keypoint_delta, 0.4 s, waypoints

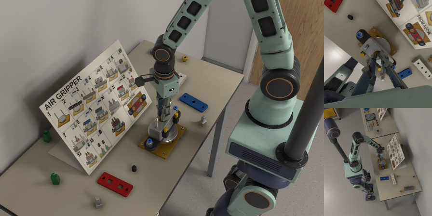R 17 916 861, 0 100 0, -50 0 87, 17. Base. Camera 1054, 1 72 69, 100 -1 0

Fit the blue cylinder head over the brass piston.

R500487500503500495497500505 B500500500
